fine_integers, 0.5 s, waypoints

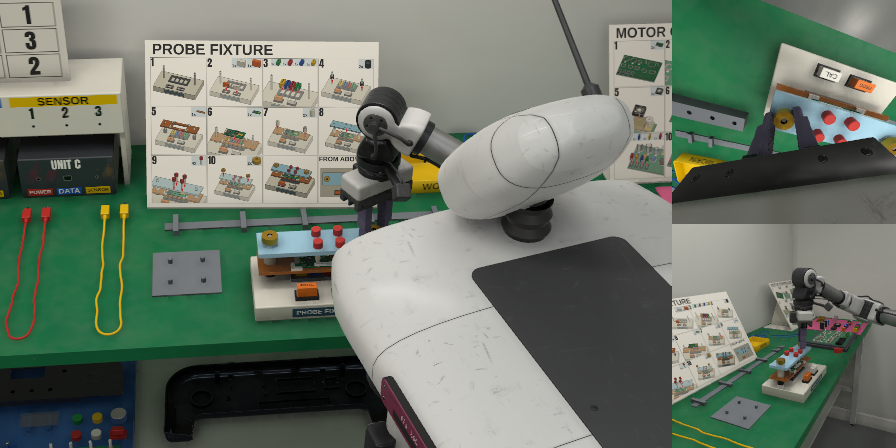R 681 -64 109, 1 0 -100, -26 97 0, 26. Camera -642 568 1205, 74 -32 -60, -37 -93 3
68118,-6397,10886,-4049,31077,-49,2629

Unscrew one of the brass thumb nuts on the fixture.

68117,-6393,10885,-3642,31128,-50,4129
